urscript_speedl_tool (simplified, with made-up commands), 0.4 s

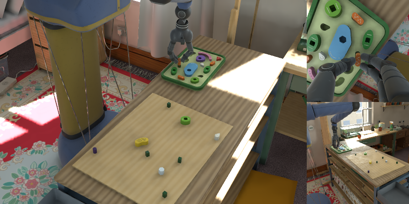R 147 1126 1748, -1 100 0, -100 -1 3, 11, tips 0 -17 177, 15 16 177, -15 16 178. Base. Camera 1185, 1 63 78, 100 -1 0

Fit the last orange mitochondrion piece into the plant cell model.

speedl(in_tool([0.002, -0.001, 0.024, 0.00, 0.01, 0.03]), a=5)
rq_move(255)
set_thumb([0.000, 0.000, 0.000])
set_index([0.000, 0.000, 0.000])
set_middle([0.000, 0.000, 0.000])
set_base([0.000, 0.000, 0.000])
